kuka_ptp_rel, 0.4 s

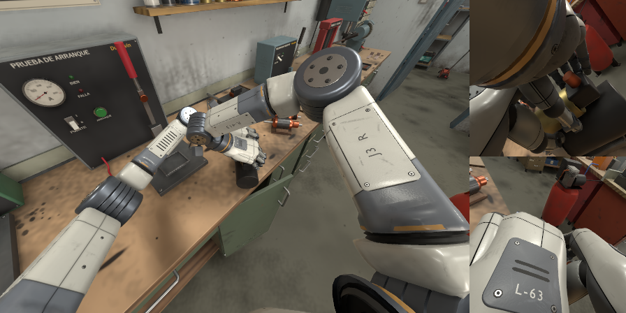R joints 110 7 -127 87 -83 99 0, 464 -139 964, 25 -15 -96, -27 -96 8, 58, tips 15 10 124, 21 84 126, 4 83 125, -12 83 122, -27 82 111. L joints 66 3 -56 54 101 -63 -70, 505 -143 968, 9 -40 -91, 17 91 -38, 56, tips 15 -12 124, 21 -84 126, 4 -82 125, -12 -83 121, -27 -82 109. Torso joints 581. Camera 117 -18 1371, 66 -15 -74, -22 -97 0

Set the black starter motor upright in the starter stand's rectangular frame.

R: PTP_REL {A1 -3.54, A2 0.65, A3 1.57, A4 -1.33, A5 -3.22, A6 0.84, A7 0.33}
R: GRIP(44.5)
R: SET_thumb({thumb_x 0.1, thumb_y 4.9, thumb_z 0.0})
R: SET_index({index_x -0.1, index_y -6.3, index_z 0.0})
R: SET_middle({middle_x 0.0, middle_y -6.4, middle_z 0.1})
R: SET_ring({ring_x 0.0, ring_y -6.4, ring_z 0.0})
R: SET_little({little_x -0.1, little_y 4.3, little_z -0.5})
L: PTP_REL {A1 -0.79, A2 -1.22, A3 -0.02, A4 -2.23, A5 -0.09, A6 0.52, A7 -2.02}
L: GRIP(42.4)
L: SET_thumb({thumb_x 0.1, thumb_y -4.7, thumb_z 0.0})
L: SET_index({index_x 0.0, index_y 6.3, index_z 0.0})
L: SET_middle({middle_x 0.0, middle_y 6.5, middle_z 0.1})
L: SET_ring({ring_x 0.0, ring_y 6.5, ring_z 0.0})
L: SET_little({little_x 0.2, little_y 6.8, little_z 0.0})
SET_torso({t1 1.1})
